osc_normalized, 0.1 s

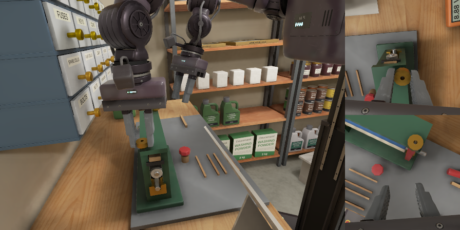R 492 -71 196, 32 12 -94, 50 -87 6, 39. L 616 151 183, 0 0 -100, 99 -17 0, 24. Base. Camera 596 495 371, -12 -92 -38, -99 16 -7

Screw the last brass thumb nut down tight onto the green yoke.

[0.000, 0.000, 0.000, 0.000, 0.000, 0.000, 0.29, 0.000, 0.006, 0.000, 0.000, 0.000, -0.306, 0.30, 0.000, 0.000, 0.000]
